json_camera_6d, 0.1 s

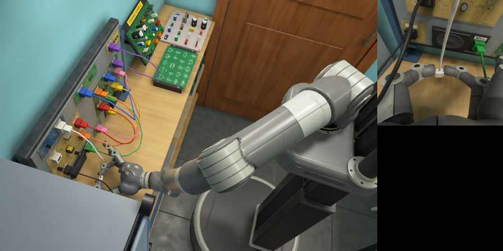R -324 186 1116, -96 -1 27, 15 -85 51, 14, tips 0 -21 157, 30 119 161, 0 16 159, -30 115 165. Base. Camera 1946, 11 -55 -83
{"arm": {"position": [-0.324, 0.186, 1.116], "rotation": [-0.220, -0.530, -0.819, 0.148, -0.848, 0.508], "gripper": 0.014, "thumb": [0.000, -0.021, 0.157], "index": [0.030, 0.119, 0.161], "middle": [0.000, 0.016, 0.159], "ring": [-0.030, 0.115, 0.165]}, "base": [0.000, 0.000, 0.000]}

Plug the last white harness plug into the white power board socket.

{"arm": {"position": [-0.319, 0.189, 1.115], "rotation": [-0.216, -0.526, -0.823, 0.167, -0.850, 0.500], "gripper": 0.000, "thumb": [0.000, -0.017, 0.155], "index": [0.030, 0.111, 0.167], "middle": [0.000, 0.009, 0.157], "ring": [-0.030, 0.110, 0.169]}, "base": [0.000, 0.000, 0.000]}
